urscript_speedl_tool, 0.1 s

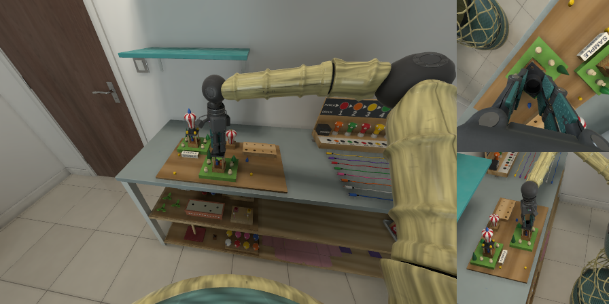R -44 387 530, 0 100 0, -29 0 96, 30. Camera 555, 0 62 78, 100 0 0

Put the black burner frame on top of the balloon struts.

speedl(in_tool([-0.001, 0.000, 0.028, 0.00, 0.00, 0.00]), a=5)
rq_move(252)
